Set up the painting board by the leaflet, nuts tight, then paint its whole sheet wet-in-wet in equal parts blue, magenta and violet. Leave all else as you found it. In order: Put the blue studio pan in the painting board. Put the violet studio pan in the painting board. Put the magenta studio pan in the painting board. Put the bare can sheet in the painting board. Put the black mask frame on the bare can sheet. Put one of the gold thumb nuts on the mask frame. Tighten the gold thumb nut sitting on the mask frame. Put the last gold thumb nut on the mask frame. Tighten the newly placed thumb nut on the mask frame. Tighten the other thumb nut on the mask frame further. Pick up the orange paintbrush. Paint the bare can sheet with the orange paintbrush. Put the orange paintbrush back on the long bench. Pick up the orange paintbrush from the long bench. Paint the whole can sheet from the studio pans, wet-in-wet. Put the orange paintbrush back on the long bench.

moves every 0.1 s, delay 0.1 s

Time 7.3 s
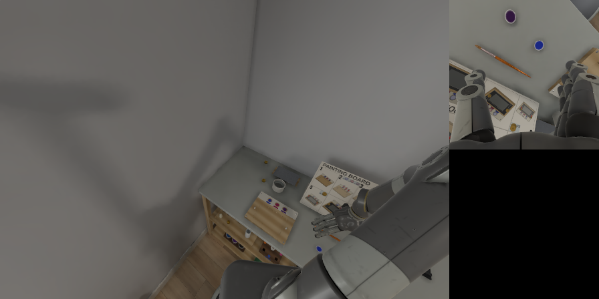C543 R635706323500600500401500513152t500408676i530590678m500590678r470590678e598552287

hold
hold
hold
hold
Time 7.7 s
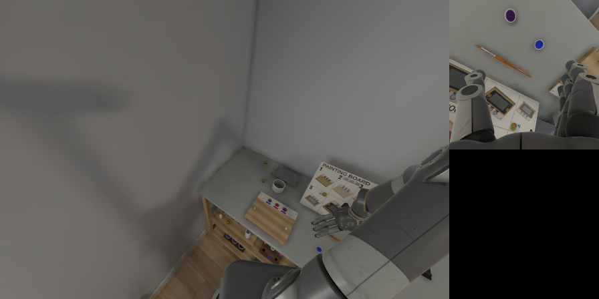C543 R635706324500600500401500513152t500408676i530590678m500590678r470590678e598552288

hold
hold
hold
hold
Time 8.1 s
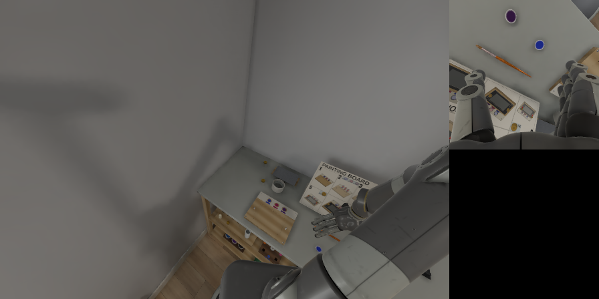C543 R635706324500600500401500513152t500408676i530590678m500590678r470590678e598552288

B500500500
hold
R500499500e498501498
Re496503496
Re494504495
Re494505495
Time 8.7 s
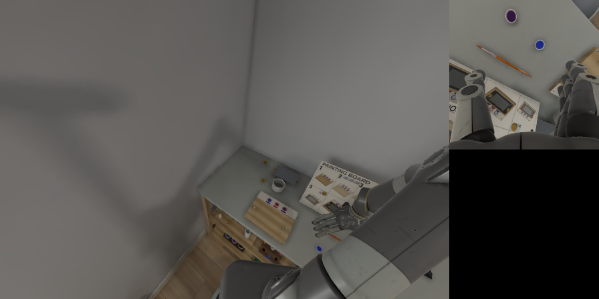C543 R635704324500600500401500513152t500408676i530590678m500590678r470590678e597551287

Re493506494
Re492507494
Re491508493
Re490509492
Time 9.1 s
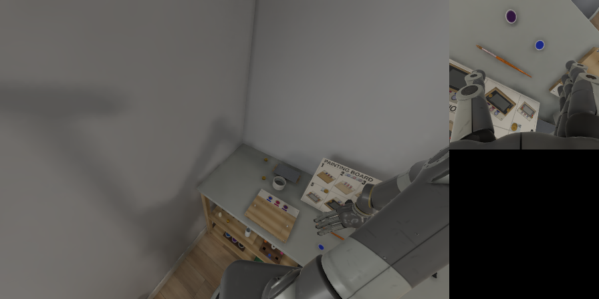C543 R635697323500600500401500513152t500408676i530590678m500590678r470590678e594547284

Re489510492
R500499500e489510492
Re489511492
Re489512492
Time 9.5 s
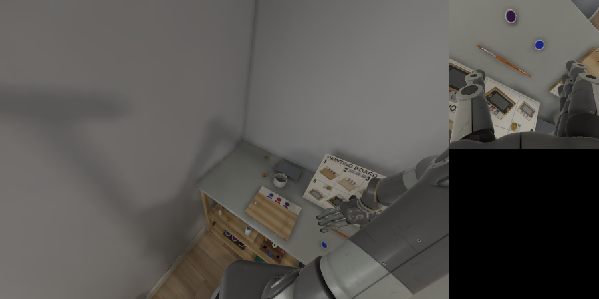C543 R635687324500600500401500513152t500408676i530590678m500590678r470590678e588542280

Re489512493
Re490512494
Re490512494
R500501500e490513494
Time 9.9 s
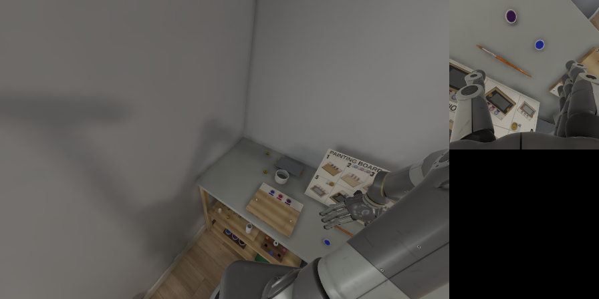C543 R635678324500600500401500513152t500408676i530590678m500590678r470590678e583538277

Re490513494
Re492512495
Re494509496
Re495508497
